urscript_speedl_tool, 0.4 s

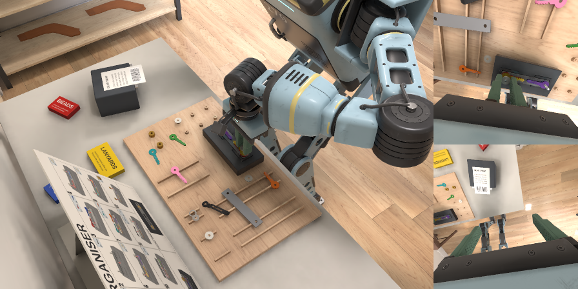R -234 521 1019, 0 100 0, -55 0 84, 110. L 43 789 634, 0 100 0, -55 0 83, 18. Base. Camera 860, -2 78 63, 100 3 0

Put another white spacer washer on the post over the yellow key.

speedl(in_tool([0.000, 0.000, 0.000, 0.00, 0.00, 0.00]), a=5) # right
rq_move(0) # right
speedl(in_tool([0.000, 0.000, 0.011, 0.00, 0.00, 0.00]), a=5) # left
rq_move(225) # left
set_base([0.000, 0.000, 0.000])
